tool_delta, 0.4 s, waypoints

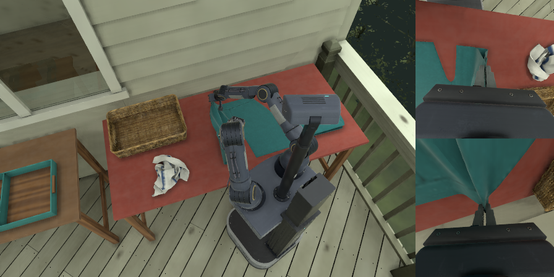R -69 1512 1239, -36 84 42, -93 -26 -27, 5. L 31 1423 813, -17 98 -6, -95 -18 -27, 3. Base. Camera 2403, -6 85 52, 100 7 0

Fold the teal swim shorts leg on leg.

R500500502500500500495 L499500500500500500499 B500500500
